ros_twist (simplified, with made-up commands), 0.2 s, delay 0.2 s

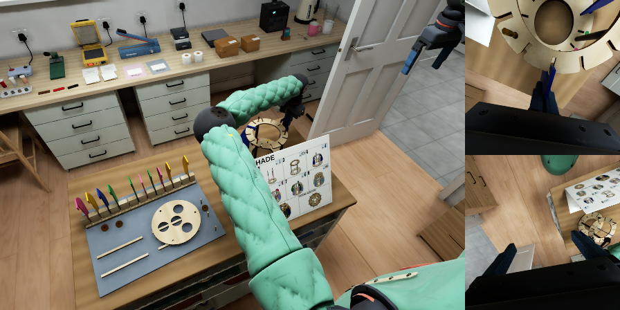R 631 -391 535, 0 0 -100, 0 100 0, 110. L 887 -136 140, 0 0 -100, 93 36 0, 3. Base. Camera 107 410 970, 61 -22 -76, -31 -95 3

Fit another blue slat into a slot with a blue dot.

right_twist: {linear: {x: 0.000, y: 0.000, z: 0.000}, angular: {x: 0.00, y: 0.00, z: 0.00}}
right_gripper: {position: 0.110}
left_twist: {linear: {x: -0.007, y: 0.027, z: -0.011}, angular: {x: 0.00, y: 0.00, z: 0.00}}
left_gripper: {position: 0.001}
cmd_vel: {linear: {x: 0.000, y: 0.000}, angular: {z: 0.00}}
